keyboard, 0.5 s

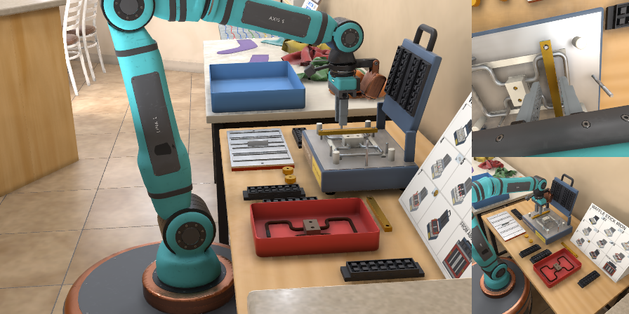R 264 512 1632, 0 100 0, -11 0 99, 28. Camera 639, -1 35 94, 100 3 0

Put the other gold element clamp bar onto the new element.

> d8 r48 s80 q20
